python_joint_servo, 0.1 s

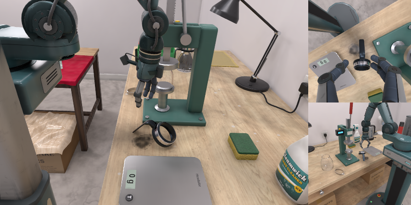R joints 92 -15 23 137 9 25 -60, 120 -346 1030, 5 9 -99, 90 -43 0, 47, tips 0 -31 122, 10 30 123, -10 30 123. Torso joints 838. Camera -442 -354 1351, 86 -4 -51, -2 -100 5
arm.servo_j([1.598, -0.260, 0.406, 2.390, 0.164, 0.428, -1.050])
arm.gripper.move(0.047)
arm.move_thumb(0.000, -0.031, 0.122)
arm.move_index(0.010, 0.030, 0.123)
arm.move_middle(-0.010, 0.030, 0.123)
torso.move(0.838)

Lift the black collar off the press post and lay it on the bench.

finish()
